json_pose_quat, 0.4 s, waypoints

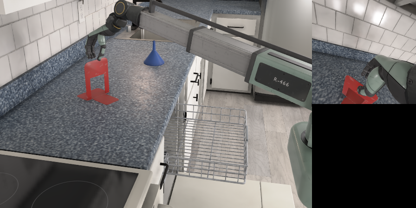R 896 -368 1089, 12 23 -97, 95 -32 4, 31, tips 15 23 124, 21 69 125, 4 69 125, -12 70 122. Camera 349 937 1518, 19 -89 -42, -98 -22 0
{"arm": {"position": [0.896, -0.368, 1.089], "rotation": [0.058, -0.804, -0.581, -0.116], "gripper": 0.031, "thumb": [0.015, 0.023, 0.124], "index": [0.021, 0.069, 0.125], "middle": [0.004, 0.069, 0.125], "ring": [-0.012, 0.070, 0.122]}}

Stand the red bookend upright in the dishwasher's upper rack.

{"arm": {"position": [0.896, -0.363, 1.050], "rotation": [0.054, -0.805, -0.578, -0.118], "gripper": 0.018, "thumb": [0.015, 0.028, 0.124], "index": [0.021, 0.061, 0.125], "middle": [0.004, 0.061, 0.125], "ring": [-0.012, 0.061, 0.122]}}
